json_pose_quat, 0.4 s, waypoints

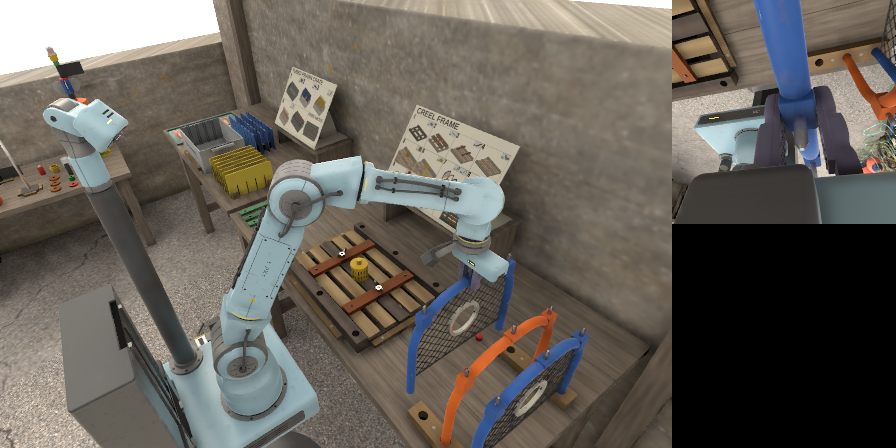R 509 -230 338, 0 1 -100, 0 -100 -1, 21. Base. Camera -10 -622 950, 39 70 -60, 84 -54 -8
{"arm": {"position": [0.509, -0.230, 0.338], "rotation": [0.005, -1.000, 0.000, 0.001], "gripper": 0.021}, "base": [0.000, 0.000, 0.000]}

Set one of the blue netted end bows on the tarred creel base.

{"arm": {"position": [0.507, -0.082, 0.343], "rotation": [0.005, -1.000, -0.004, 0.000], "gripper": 0.000}}
